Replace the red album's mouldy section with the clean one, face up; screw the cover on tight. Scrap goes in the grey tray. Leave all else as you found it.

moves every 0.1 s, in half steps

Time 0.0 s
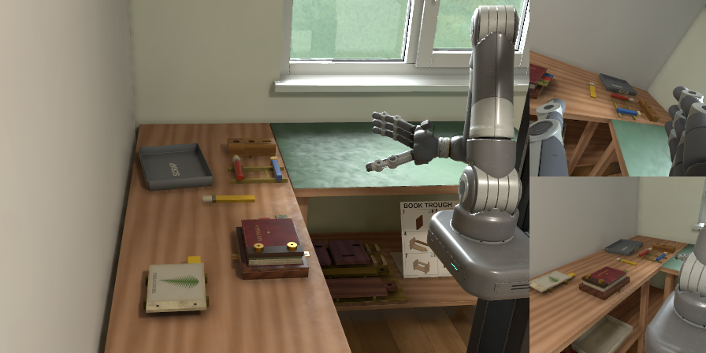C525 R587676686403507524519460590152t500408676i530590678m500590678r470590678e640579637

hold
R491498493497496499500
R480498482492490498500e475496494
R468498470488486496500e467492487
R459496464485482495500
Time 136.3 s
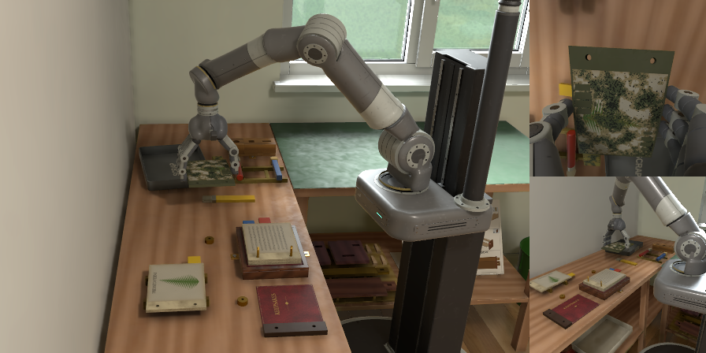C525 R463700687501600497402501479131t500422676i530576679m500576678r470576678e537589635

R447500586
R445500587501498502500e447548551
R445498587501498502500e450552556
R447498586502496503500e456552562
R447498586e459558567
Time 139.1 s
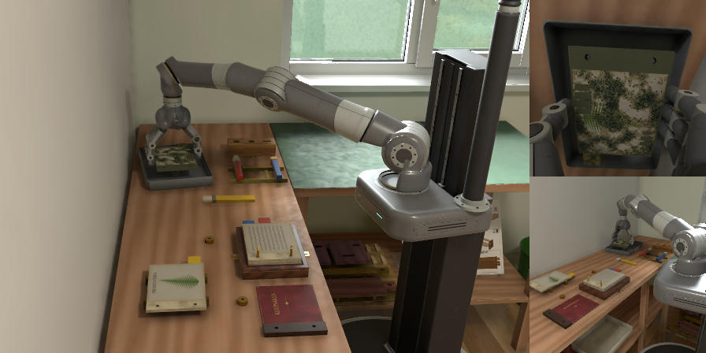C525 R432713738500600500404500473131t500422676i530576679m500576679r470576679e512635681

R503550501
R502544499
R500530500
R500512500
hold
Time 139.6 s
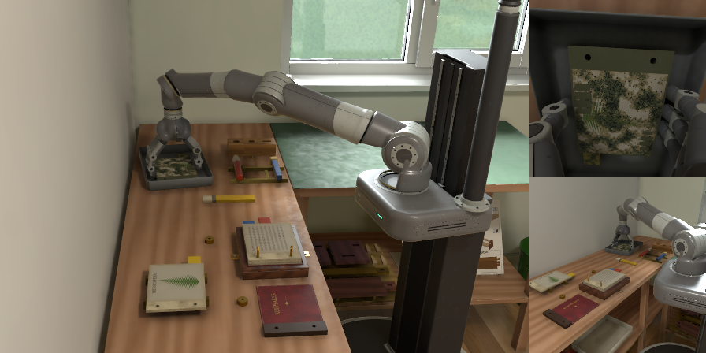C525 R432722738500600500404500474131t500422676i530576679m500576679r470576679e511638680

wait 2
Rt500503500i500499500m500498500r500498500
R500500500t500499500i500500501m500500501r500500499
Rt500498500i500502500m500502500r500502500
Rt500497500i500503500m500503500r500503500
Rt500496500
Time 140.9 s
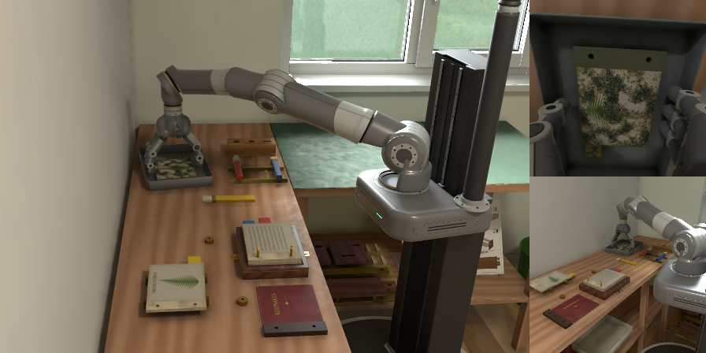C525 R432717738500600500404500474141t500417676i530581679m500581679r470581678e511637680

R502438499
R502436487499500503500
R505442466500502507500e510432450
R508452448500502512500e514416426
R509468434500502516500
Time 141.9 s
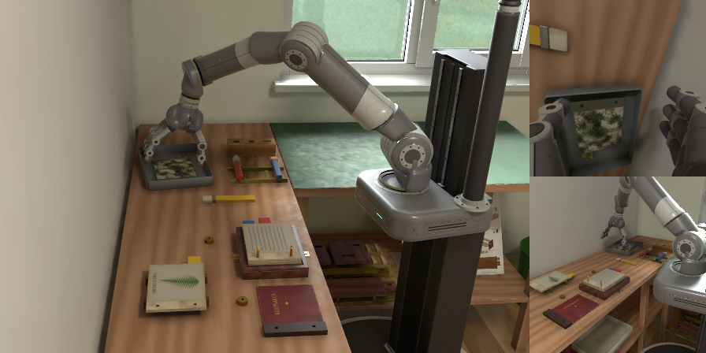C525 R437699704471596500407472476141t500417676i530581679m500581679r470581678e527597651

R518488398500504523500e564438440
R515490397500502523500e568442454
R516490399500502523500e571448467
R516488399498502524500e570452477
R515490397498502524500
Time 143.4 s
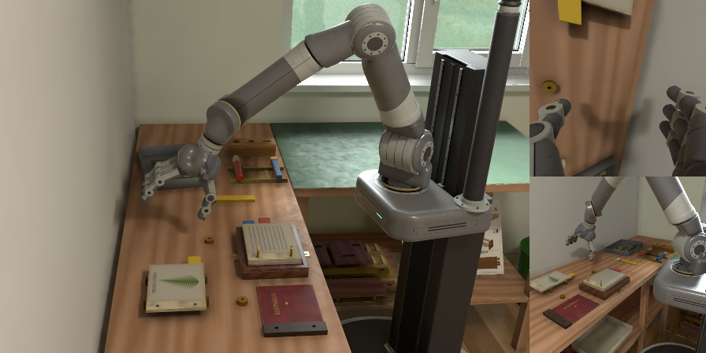C525 R448696623454589501413455483141t500417676i530581679m500581679r470581678e562579616

R511512398499502475500e491534431
R511512398499502475500
R509512399499502475500
R508512397499502475500
R509512399496502474500
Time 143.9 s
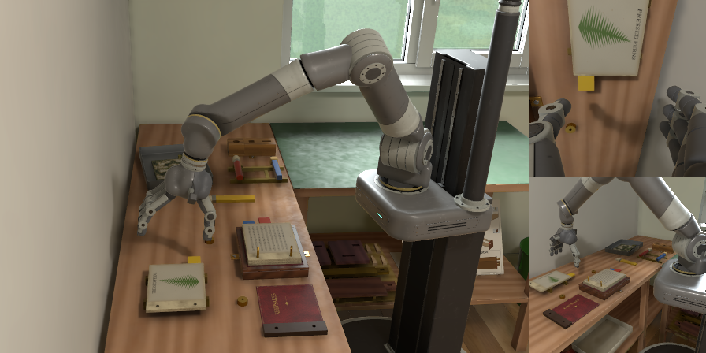C525 R452700594477597501404477485141t500417676i530581679m500581679r470581678e558590599

R509512399496502474500
R509512403497502476500
R509512406498502478500e466556467
R506510421498502480500e468550475
R505508443498502485500e475538485
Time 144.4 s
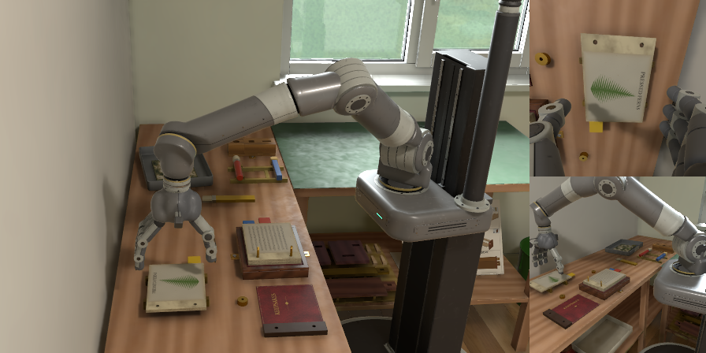C525 R455703569498600501401498488141t500417676i530581679m500581679r470581678e549604590

R503502470
R501500490498500497500
hold
hold
R500518500t500498500i500502500m500502500r500502500
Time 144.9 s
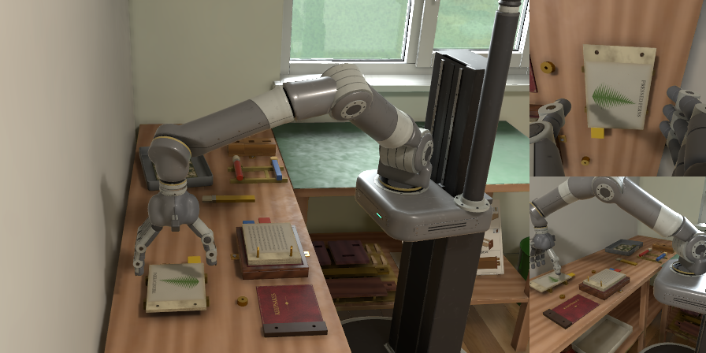C525 R455704567500600500401500488141t500417676i530581679m500581679r470581678e547607589

R500534500t500496500i500504500m500504500r500504500
R498548501
R498550501
R497546499
R499540498
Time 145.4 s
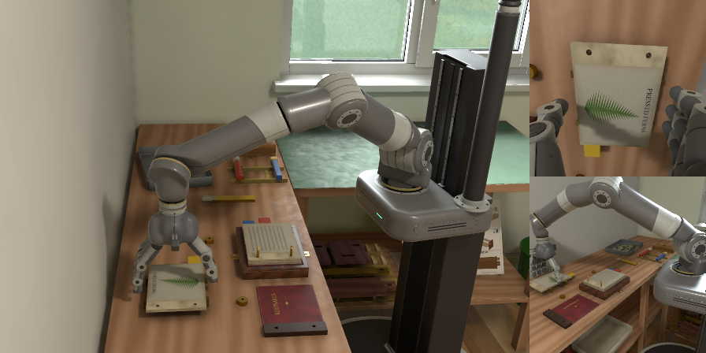C525 R455716567501600500401501488149t500413676i530585679m500585679r470585678e544611588

R500534500
R501526502
R501514502
hold
R500500500
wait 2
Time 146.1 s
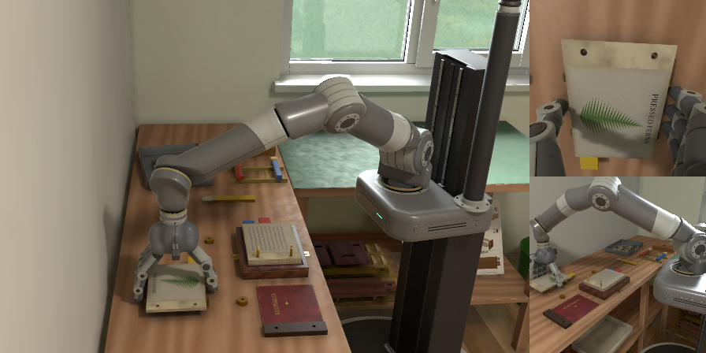C525 R455721567500600500401500488149t500412676i530585679m500585679r470585678e543614587

hold
Rt500508500i500493500m500493500r500492500
Rt500512500i500489500m500489500r500488500
Ri500490499m500490499r500489499
Rt500506500i500491499m500491499r500496500
Rt500495500i500501500m500501500r500499500
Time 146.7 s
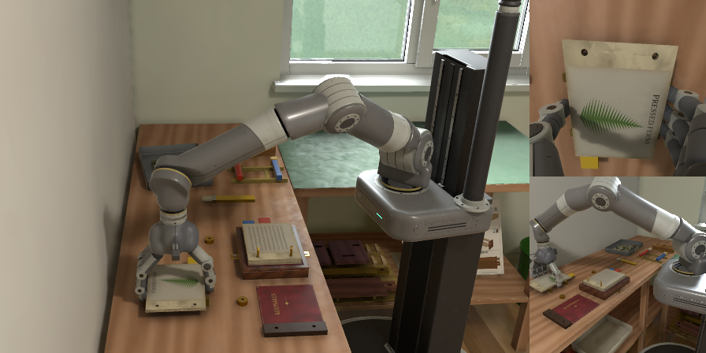C525 R455721567500600500401500488130t500420676i530574678m500574678r470575678e543614587

Rt500499501i500501500m500501500r500498501
Rt500503502i500501501m500501501r500497501
Ri500499501m500498501
Rt500506501i500496501m500495501r500495501
Ri500495500
Rr500494500
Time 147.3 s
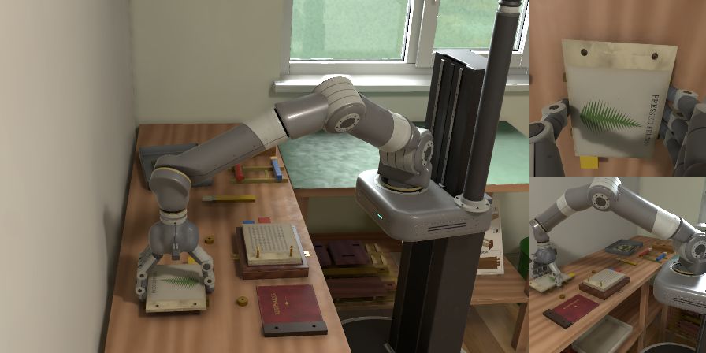C525 R455721567500600500401500488130t500420677i530574679m500574679r470574678e543614587

Ri500497500m500497500
Rt500505501m500498500r500496500
hold
hold
R502490499
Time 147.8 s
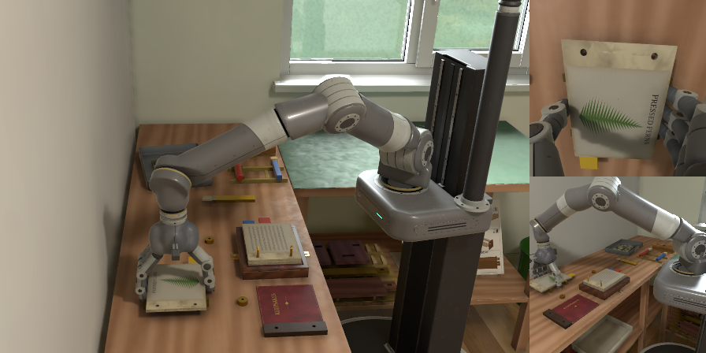C525 R455721567500600500401500488130t500420676i530574678m500574678r470573678e543614587

R500480500
R500466500
R498458501
R498452501
R499454503
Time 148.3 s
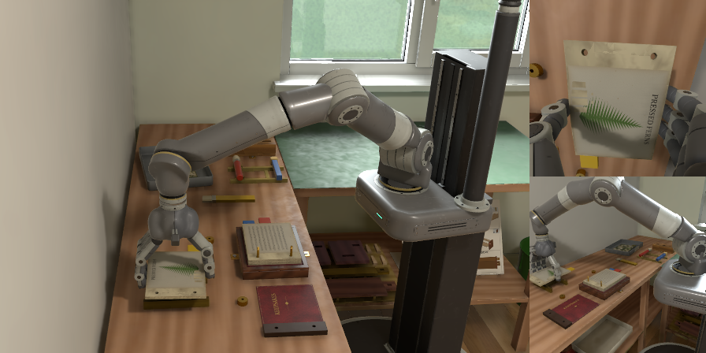C525 R454711567500600500401500488130t500420676i530574678m500574678r470573678e545610588

R501460502
R500468500e509492499
R500482500
hold
R500500500
hold
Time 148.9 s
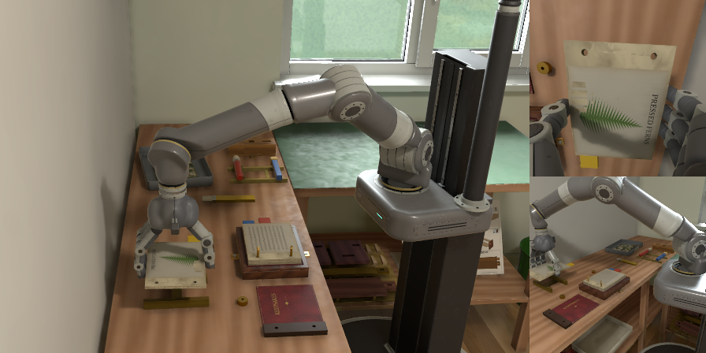C525 R454705567500600500401500488130t500420676i530574678m500574678r470573678e546608589

hold
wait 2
R503500501
hold
R500500500
hold
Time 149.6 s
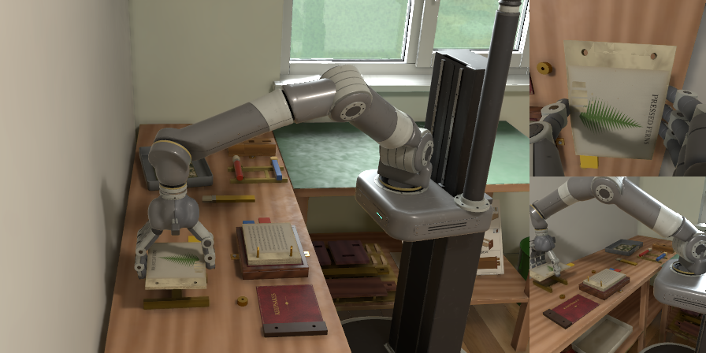C525 R455706567500600500401500488130t500420676i530574678m500574678r470573678e546607589

hold
R515492514
R534488529
R552482543
R564482552
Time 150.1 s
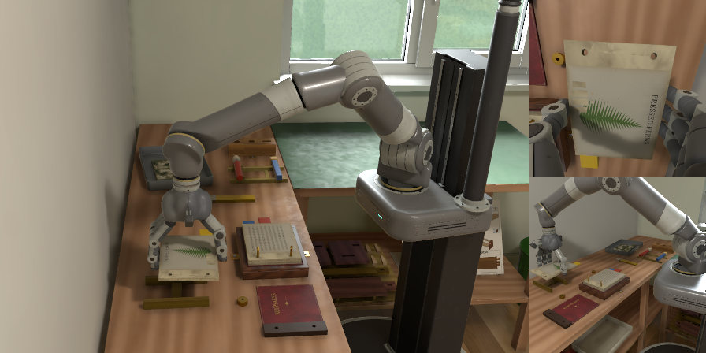C525 R463703574500600499401500488130t500420676i530574678m500574678r470573678e552600591

R573486559
R575492562
R577498566e556448531
R577500566
R577498566
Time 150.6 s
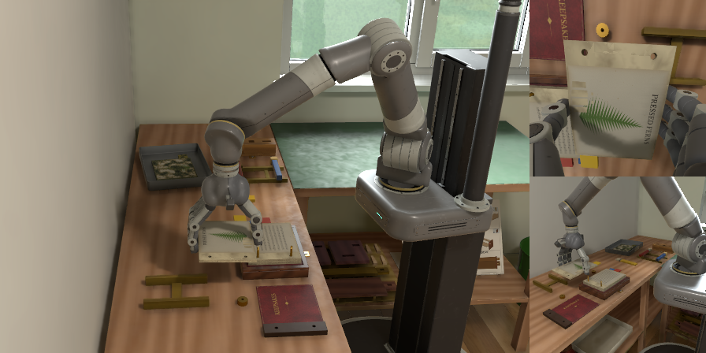C525 R484702592500600499401499488130t500420676i530574678m500574678r470573678e568584601

R577498566
R579498565
R579498565
R576500564
R568502559e541472560
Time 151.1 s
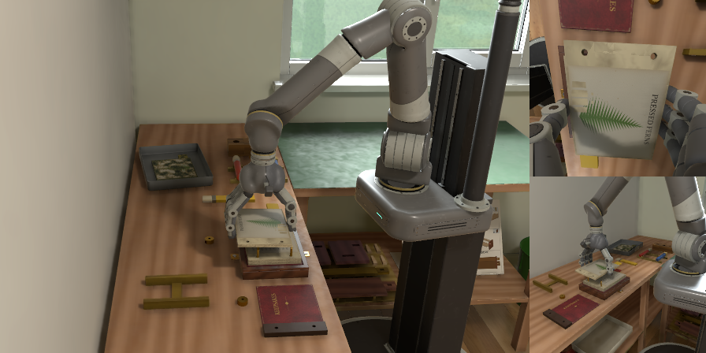C525 R506702610500600499401499488130t500420676i530574678m500574678r470573678e581572619

R545512540
R523522519
R506516506
hold
R500498500
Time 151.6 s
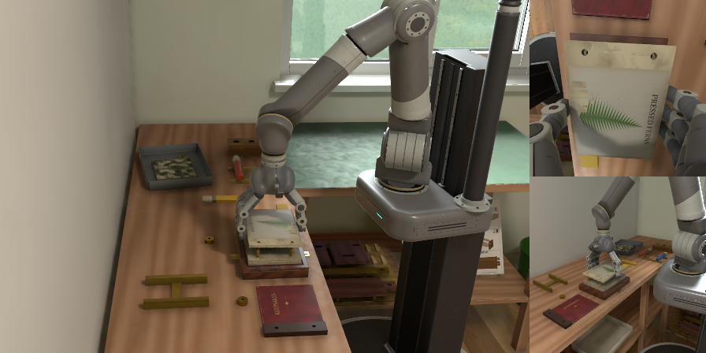C525 R510705614500600500401500488130t500420676i530574678m500574678r470573678e583570623

R500500500
hold
R498504501
R498508501
R500512500
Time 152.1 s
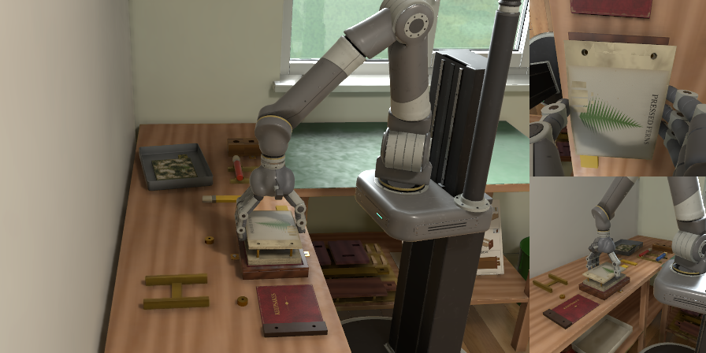C525 R510707614500600500401500488130t500420676i530574678m500574678r470573678e583571622

R500510500
R500506500
hold
hold
hold
R500506500
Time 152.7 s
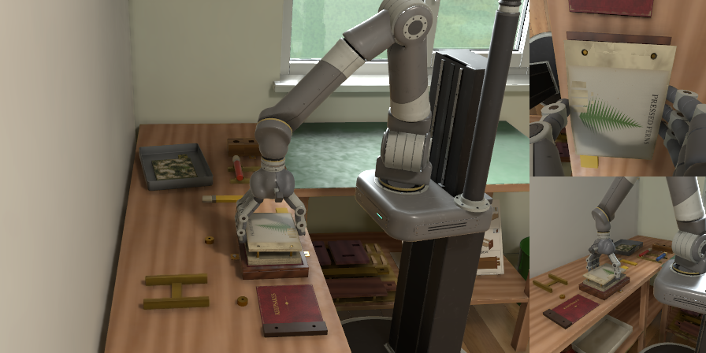C525 R510708614500600500401500488130t500420676i530574678m500574678r470573678e582571620

R500512500
R500516500
R500516500
R500516500
R500514500
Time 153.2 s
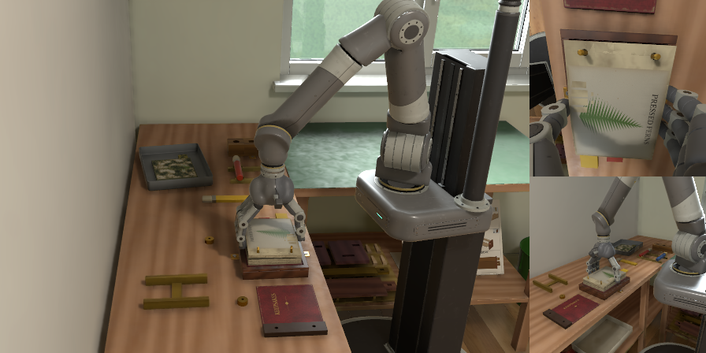C525 R510713614500600500401500488131t500420676i530574678m500574678r470573678e579573617

R500508500
hold
R501500502i500499500r500495501
R501500502500500500500
Rt500504501r500496501
Rt500501500i500499500m500499500r500499500
Rt500499500i500501500m500501500r500501500
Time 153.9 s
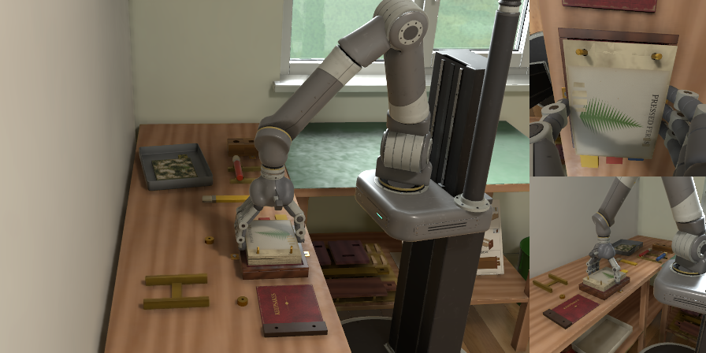C525 R510714614500600500401500488131t500420676i530574678m500574678r470574678e579573617

Rt500498500i500502500m500502500r500502500
Rt500496500i500503500m500504500r500503500
R500500500t500496500i500504500m500504500r500504500
Rt500496500i500507500m500506500r500508500
Rt500498500m500505500
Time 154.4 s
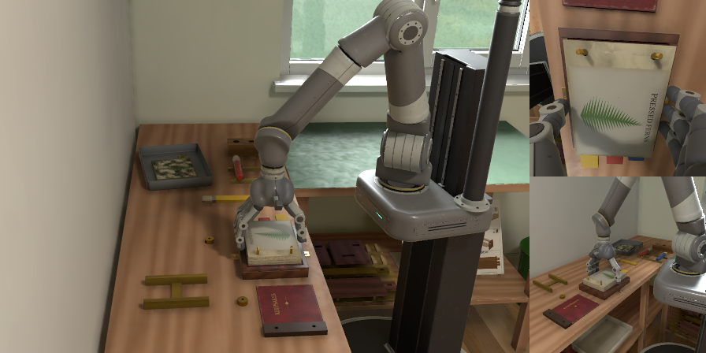C525 R510714614500600500401500488141t500415676i530580678m500580678r470579678e579573617

R500500500r500504500
Rt500501500
R500498500
R500486500
R500472500
R500462500
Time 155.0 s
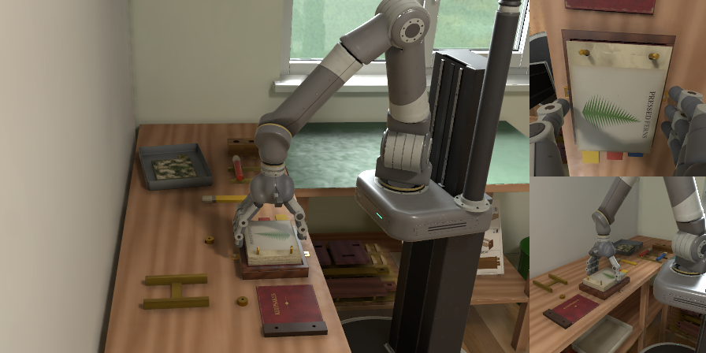C525 R510711614500600500401500488145t500415676i530583678m500583678r470584678e580572619

R500458500
R500462500
R500470500
R500484500
hold
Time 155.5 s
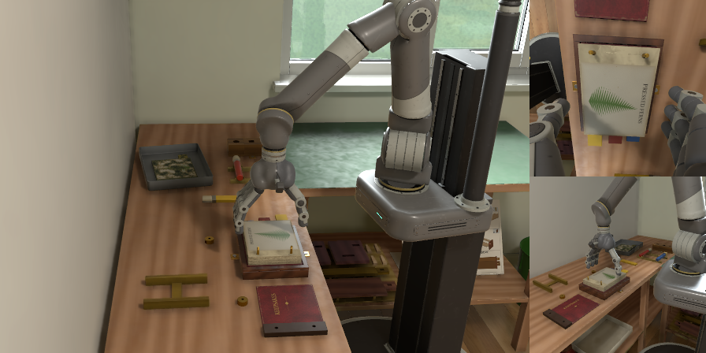C525 R510702614500600500401500488145t500415676i530583678m500583678r470584678e585569626

hold
hold
Rt500499500i500507498m500501500r500506499
Rt500496500i500521493m500504500r500515495
Rt500494500i500528488m500506500r500531487
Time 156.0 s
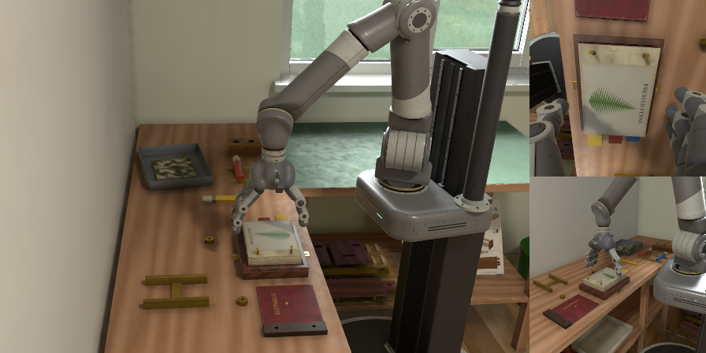C525 R510702614500600500401500488150t500412676i530596674m500586678r470593675e585569626

Rt500494500i500527486m500506500r500529486
Ri500519488r500522487
Rr500513490
Ri500507495
Ri500506496
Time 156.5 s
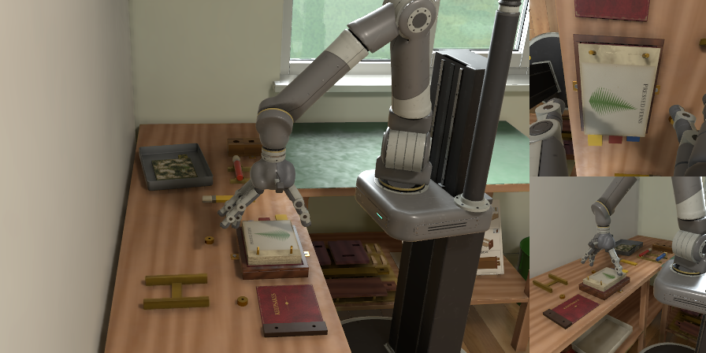C525 R510702614500600500401500488152t500407676i530622659m500591678r470624658e585569626

R499500498t500504500m500495500
R500500493500504500500t500512500m500487500
R503500486500508500500m500488500
R504500479500512500500t500510500m500489500
R504500472500516500500t500508500m500489500e507504477
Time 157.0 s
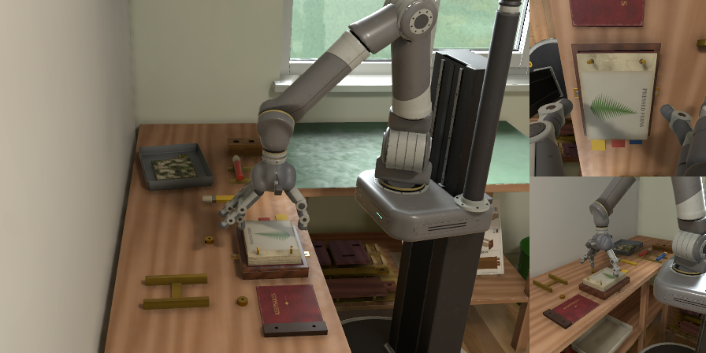C525 R511702610500600500400500496132t500420676i530623659m500575678r470624657e585569625

R504502465503520501500t500507500m500489500
R507502461503522501500t500506499m500489500
R508500455500524500500t500507499m500489500
R508500455500526500500t500507499m500488500
R509502453501528502500t500508500m500488500
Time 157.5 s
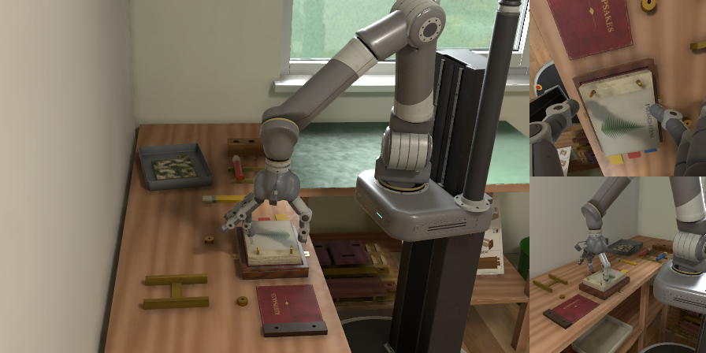C525 R513702599500600502402500519104t500430676i530623659m500558678r470624657e588571617

R508502451501528502500t500509500m500488500
R508500451500528500500t500509500m500488496
R509502453500526500500t500509500m500488491
R509502453501526502500t500509500m500487485
R509500453501528502500t500510500m500489486
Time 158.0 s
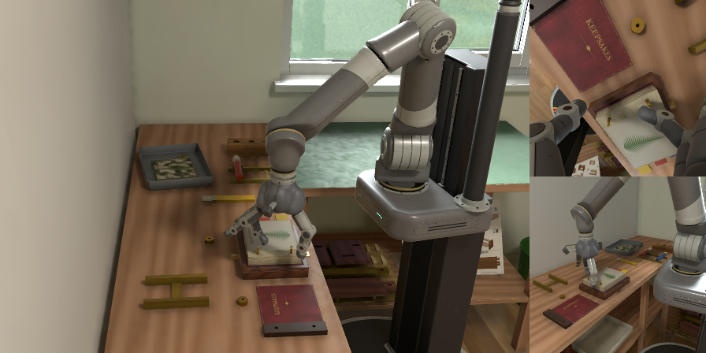C525 R515703585499600503411498545072t500442676i530623659m500537666r470624657e592575607

R508500451500528500500t500510500m500496493
R509502453500528500500t500511495m500497496e519522458
R508502451501526502500t500512490e521524457
R508502451501526502500t500512485
R507500454501528502500t500511486
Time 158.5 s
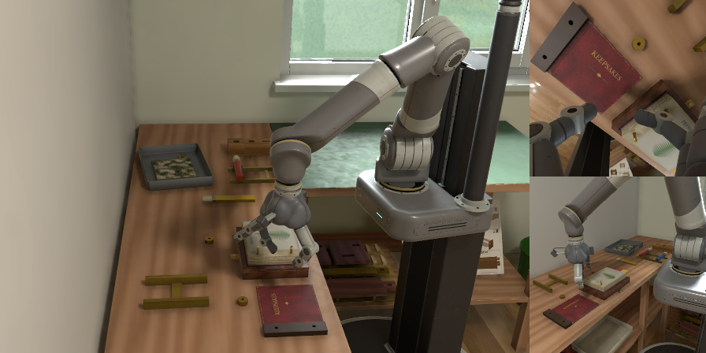C525 R518703571499600505426496567049t500460665i530623659m500533660r470624657e597581596

R507500454501528502500t500509496i500500499m500492497r500499501
R509502453501526502500t500497504i500502498m500501500r500500499
R509502453501526502500t500498500m500502500
R508500451501528502500t500500496
R508502451500528500500t500504498i500502498m500492498r500502499
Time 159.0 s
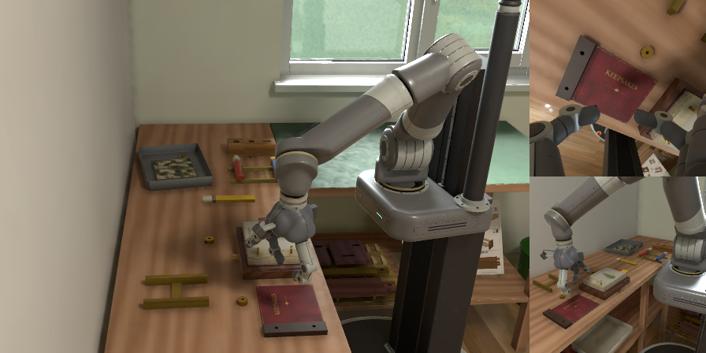C525 R520703558499600507447494585045t500464660i530622660m500532660r470620661e602588586

R509502453501526502500t500499500i500503497m500500501r500505496
R509502453501526502500t500501498m500497499r500504496
R509500453499528503500i500505496m500505501r500503497
R507502454499528503500t500501498
R507504454501526502500m500503501r500501499
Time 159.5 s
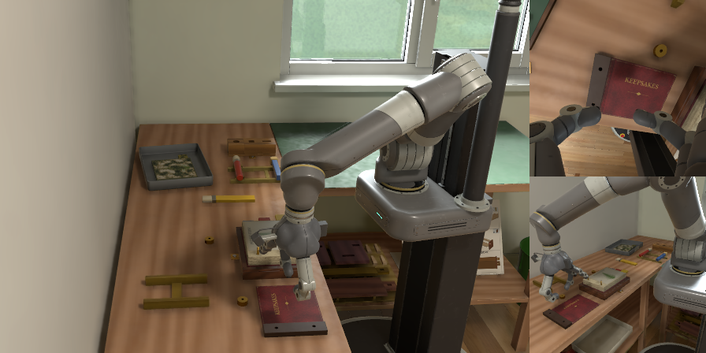C525 R523704545499600508472492596043t500465658i530624658m500532660r470625657e606596578

R507508454501526502500i500501499
R506518459499522503500
R505528469499516503500
R504534484500510500500e504532476
R501536495500504500500
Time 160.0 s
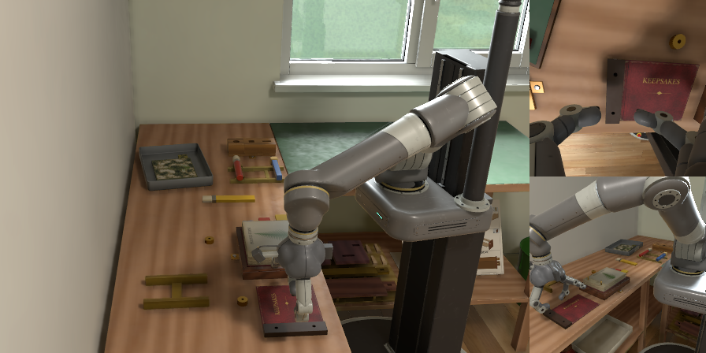C525 R524711536499600509488491599044t500465658i530625657m500533660r470625657e608606570

R499530498
R500524500
R500518500
R500512500
R501506502
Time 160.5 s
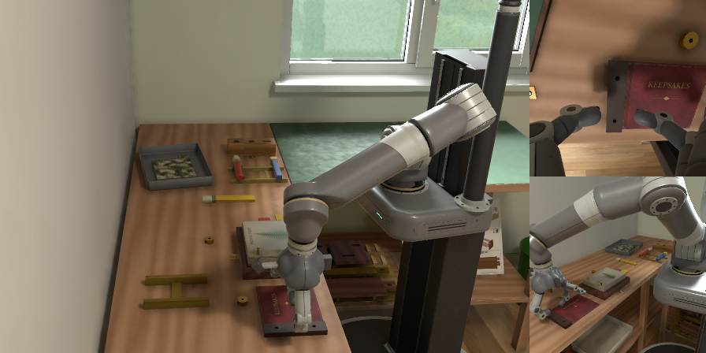C525 R524716536499600509487491599044t500465658i530625657m500533660r470625657e607609568

hold
hold
hold
R500516500500502500500
R500532500
R501540502
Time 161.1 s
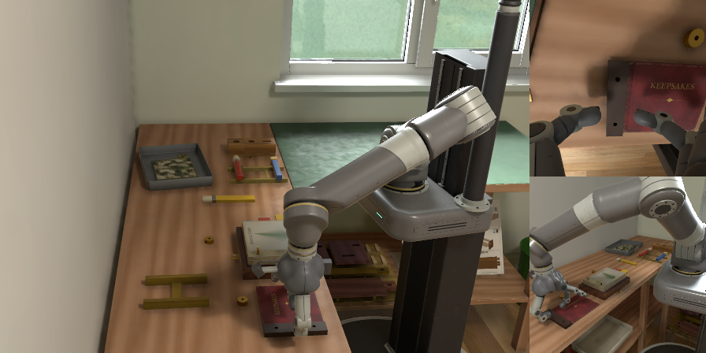C525 R524720536499600509488491599044t500465658i530625657m500533660r470625657e607611567

R501540502500502500500
R501532502
R500524500
hold
R498502501
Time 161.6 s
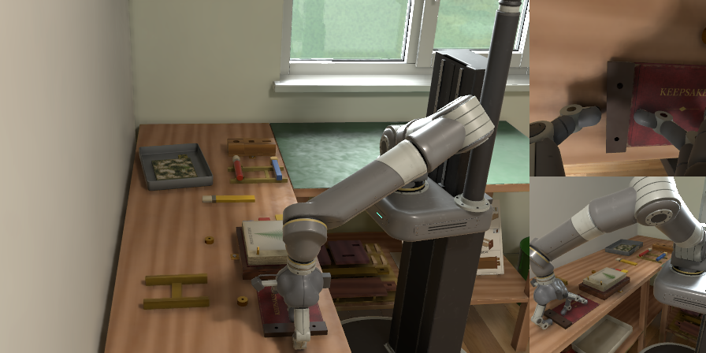C525 R524727536499600509489491599043t500466657i530625657m500533660r470625657e606614565

hold
Rt500499501
R500502500500500500500t500505501m500496500
Rt500506500m500495500
Rm500495500
Rt500504500m500495500
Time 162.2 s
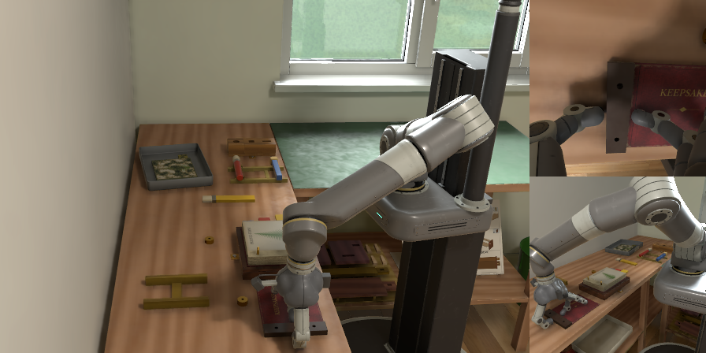C525 R524727536499600508489491599035t500470657i530625657m500529660r470625657e606614565

Rm500495500
Rt500502500m500495500
Rt500497500m500495500
Rt500499500m500499500
Rt500506497i500497503m500490495r500496503
Rt500514494i500494505m500480489r500493506
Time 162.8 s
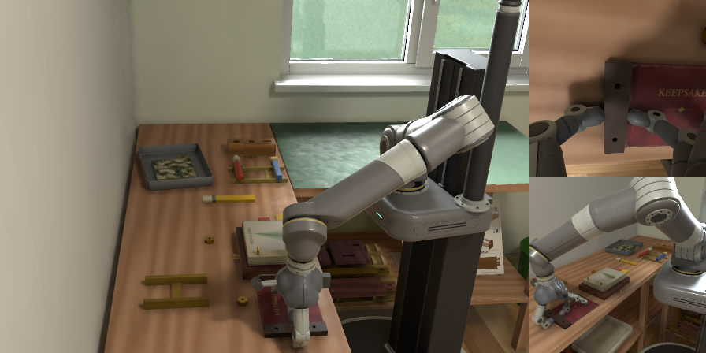C525 R524728536499600509489491599028t500471657i530624657m500523659r470624657e606614565

Rt500519491i500493506m500473484r500492506
Ri500492506r500492506
Rt500519491i500492506m500473485r500492506
Rt500519491i500492506r500492505
Ri500492505m500472485r500492505
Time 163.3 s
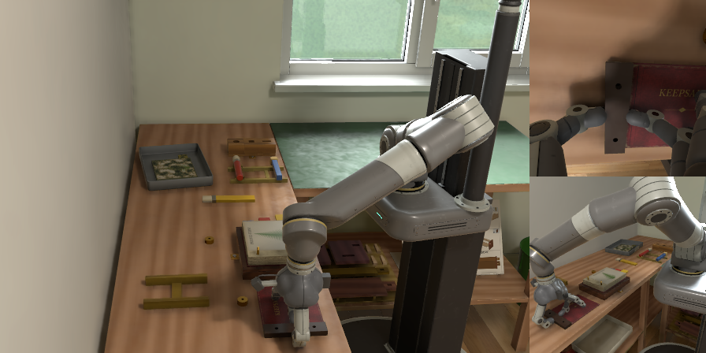C525 R524728536499600508489492599025t500473657i530613667m500522659r470612667e606614565

Ri500508493r500508494
Ri500515488m500472484r500516488
Ri500516487r500516487
Ri500511490r500510492
Ri500504496
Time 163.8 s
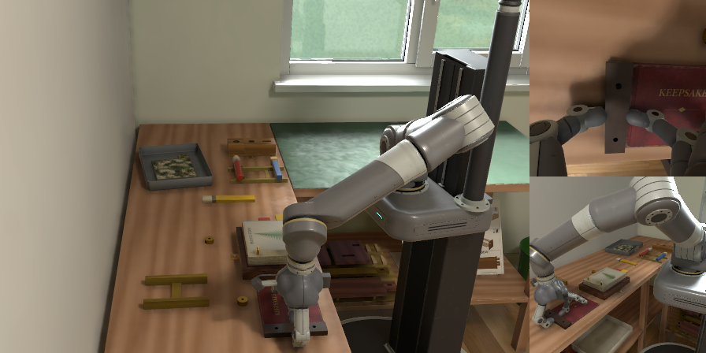C525 R524728536499600509489491599025t500473657i530626656m500522659r470626656e606614565

Ri500501499r500501499
Ri500499501r500499501
hold
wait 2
R500490500
R500478500
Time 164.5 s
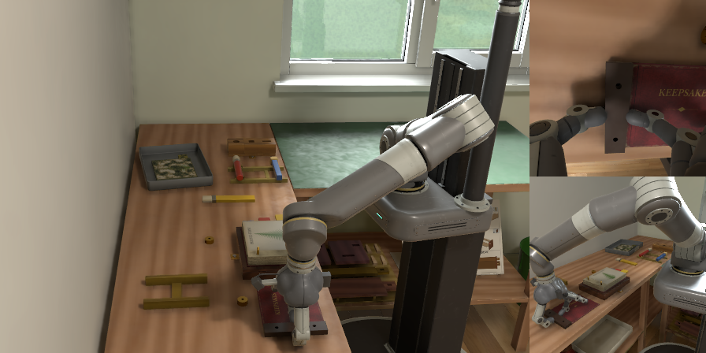C525 R524726536499600509489491599025t500473657i530627655m500522659r470627655e606614565

R498462501
R499450503
R500442500
R500444500
R500454500
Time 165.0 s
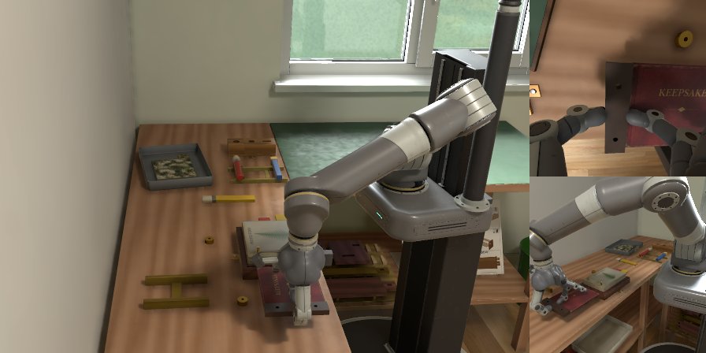C525 R524712536499600508489492599025t500473657i530627655m500522659r470627655e607607569

R500468500
R500482500
hold
hold
hold
R495494519
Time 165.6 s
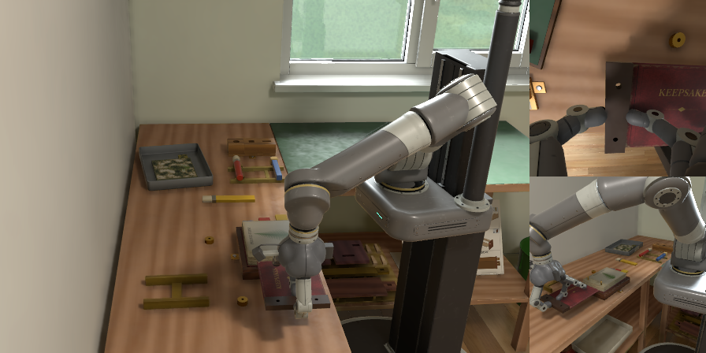C525 R524709536499600509489491599025t500473657i530627655m500522659r470627655e608605571

R491486540
R489480563e505474520
R487478575
R484486586
R482494595
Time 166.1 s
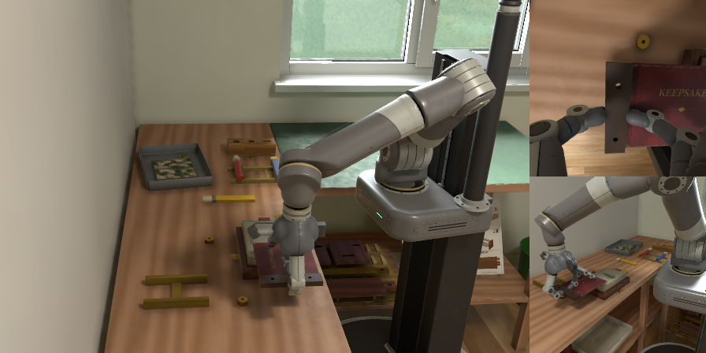C525 R521705554499600508489492599025t500473657i530627655m500522659r470627655e607597577

R483498596
R483498596503500501500
R484500594
R482500595
R482498595
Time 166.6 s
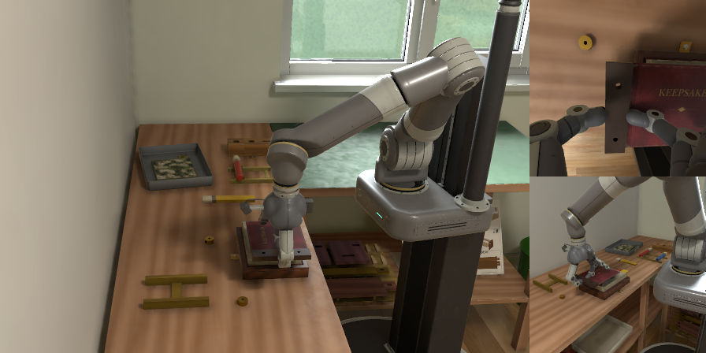C525 R516705580499600508489492599025t500473657i530627655m500522659r470627655e603589585

R484500586
R489508560
R495516534
R497510514
R499502503
